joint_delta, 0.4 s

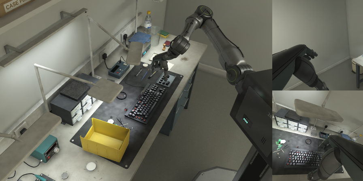R joints 11 106 138 80 -93 118, 421 -514 316, 6 16 -99, 39 -91 -13, 61, tips 18 1 148, 18 109 150, 7 52 89, -12 48 79, -26 46 71. L joints 35 136 139 91 -65 103, 431 408 554, 41 -6 -91, -73 -62 -29, 114, tips 18 13 147, 25 -124 148, 5 -124 149, -15 -125 145, -33 -123 122. Torso joints 718. Camera 960 578 1289, -26 -69 -68, -95 31 4

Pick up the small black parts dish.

R364365487257498554501m501500500r500500500l500500500 L500502500501501500500
